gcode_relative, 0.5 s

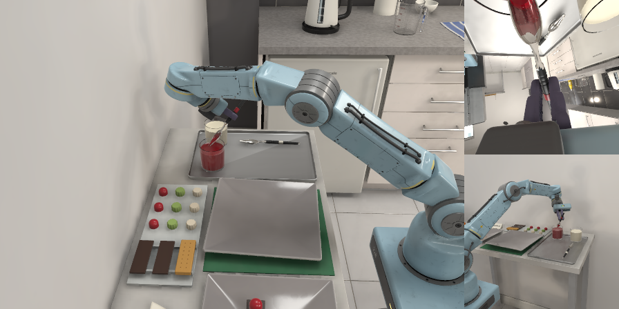R 574 -280 151, -58 -39 -71, 56 -83 0, 9. Camera 507 718 728, 6 -81 -58, -100 -6 -2

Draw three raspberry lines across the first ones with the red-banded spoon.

G91 G1 X-14.2 Y-9.5 Z5.3 A5.6 B-8.1 C-0.3 S0.4
